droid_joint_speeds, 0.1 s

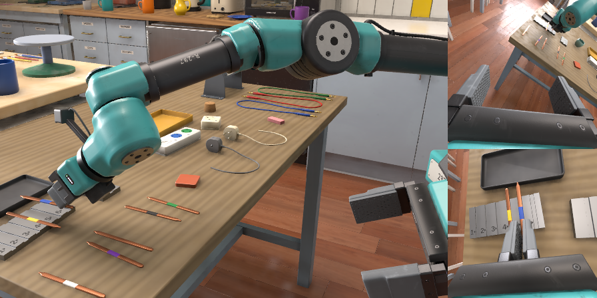R joints -16 81 30 116 -47 71, 915 23 854, 69 -26 -68, -41 -91 -7, 6. L joints 32 25 140 137 54 5, 493 301 944, 91 -22 -36, -14 -96 25, 94. Camera 660 683 1214, -3 -92 -39, -100 3 1

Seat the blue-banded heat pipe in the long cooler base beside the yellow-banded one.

[0.02, 0.09, -0.15, 0.05, -0.01, -0.08, 1.00, 0.00, 0.00, 0.00, 0.00, 0.00, 0.00, 0.00]
